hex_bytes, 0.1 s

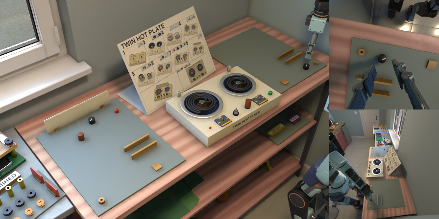R 639 981 1478, -1 100 0, -43 0 -90, 41. Base. Camera 1085, -1 67 75, 100 1 0

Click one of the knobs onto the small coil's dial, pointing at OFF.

8077F68458028077F8B46800800800
